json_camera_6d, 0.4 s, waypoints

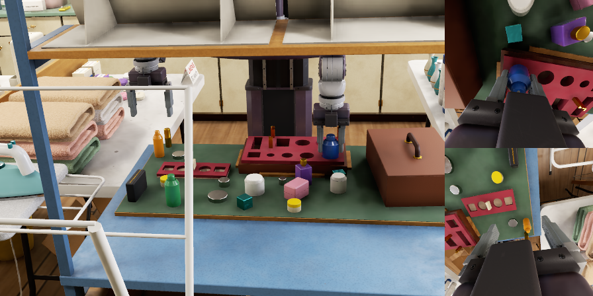R -198 -103 1641, 6 91 41, -98 -1 17, 94. L 300 -3 1622, 6 91 41, -98 -2 18, 45. Base. Camera 750, -6 -91 -40
{"right": {"position": [-0.198, -0.103, 1.641], "rotation": [-0.163, 0.409, -0.898, -0.985, -0.014, 0.172], "gripper": 0.094}, "left": {"position": [0.300, -0.003, 1.622], "rotation": [-0.167, 0.411, -0.896, -0.984, -0.017, 0.175], "gripper": 0.045}, "base": [0.000, 0.000, 0.000]}

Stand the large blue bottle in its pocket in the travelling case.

{"right": {"position": [-0.198, -0.103, 1.641], "rotation": [-0.163, 0.408, -0.898, -0.985, -0.014, 0.172], "gripper": 0.094}, "left": {"position": [0.300, 0.002, 1.625], "rotation": [-0.167, 0.407, -0.898, -0.984, -0.017, 0.175], "gripper": 0.035}, "base": [0.000, 0.000, 0.000]}
